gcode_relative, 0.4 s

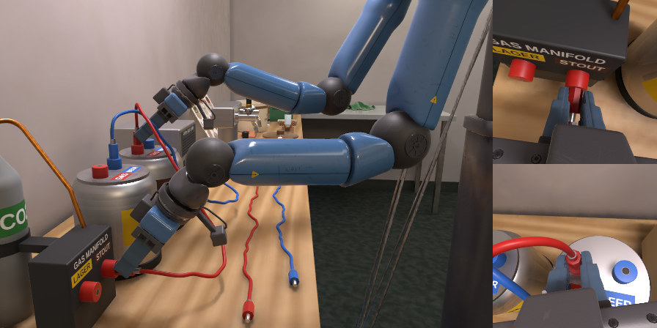R 681 31 238, 73 19 -66, 26 -97 0, 17. L 593 362 85, 63 1 -78, 1 -100 -1, 17. Base. Camera 332 953 410, 11 -96 -25, -99 -11 0

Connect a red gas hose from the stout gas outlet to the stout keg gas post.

T1 G91 G1 X8.5 Y1.8 Z5.3 A0.5 B-0.3 C0.1 S0.0
T2 G91 G1 X-0.7 Y-1.0 Z-7.9 A-0.4 B0.4 C-0.5 S0.0
M100 (base) 0.6 0.1 -0.1
